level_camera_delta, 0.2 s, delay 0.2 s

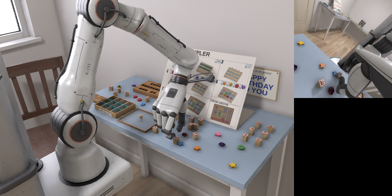R 60 585 876, -2 100 -3, -55 -4 -83, 15, tips 24 41 155, 25 93 157, 9 62 105, -14 58 93, -30 56 84. Base. Camera 623, -4 43 90, 100 8 0

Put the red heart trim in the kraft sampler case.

R500508500500509501499t500500500i500500500m500500500r500500500l500499499 B500500500
